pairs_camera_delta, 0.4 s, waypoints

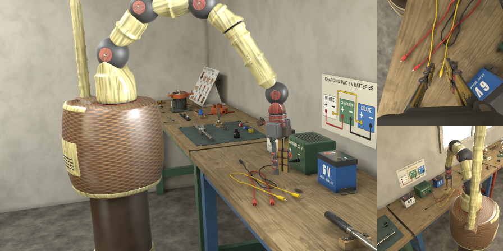R 334 157 1690, 8 98 20, 71 -19 67, 31. Base. Camera 643, -6 -97 -22

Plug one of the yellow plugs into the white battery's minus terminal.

position x=-15 y=+34 z=-44 rotation rx=+0.6 ry=+13.7 rz=+3.4
